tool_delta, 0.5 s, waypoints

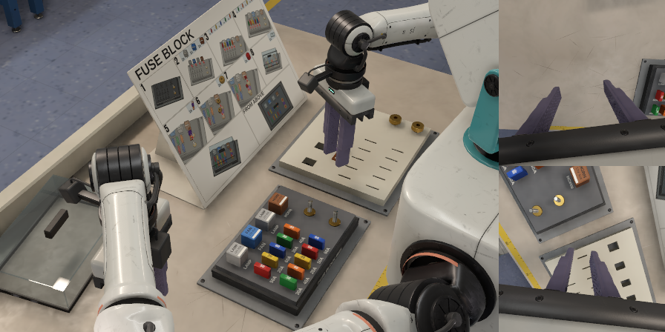R 161 876 1030, 0 100 0, -47 0 88, 31. L -146 807 612, 0 100 0, 33 -1 94, 80. Base. Camera 953, 0 66 75, 100 0 0

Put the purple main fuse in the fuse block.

R443562501499500445500 L500500500 B500500500
